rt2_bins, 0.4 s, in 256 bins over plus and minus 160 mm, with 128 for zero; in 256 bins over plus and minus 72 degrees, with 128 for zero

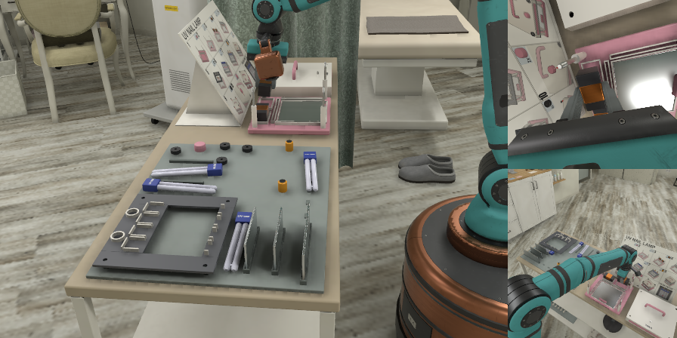R 726 124 88, 11 -1 -99, -91 -40 -10, 36. Camera -35 1363 610, 48 -73 -48, -85 -53 -5

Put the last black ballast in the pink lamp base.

0 129 127 117 128 128 128 255
